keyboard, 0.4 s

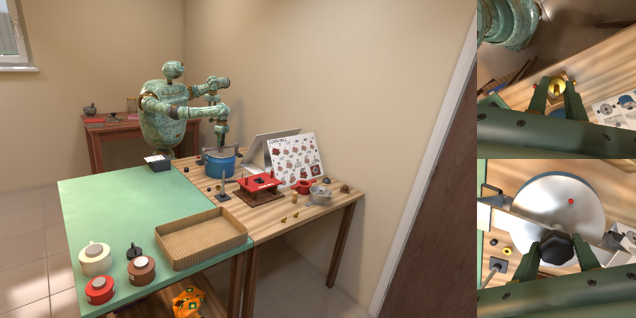R -73 577 1598, 0 100 -1, 37 0 93, 48. L -168 470 2007, 0 100 0, 100 0 -9, 24. Base. Camera 782, 3 39 92, 100 -6 0

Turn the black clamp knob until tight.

R> e1 z14 L> x23
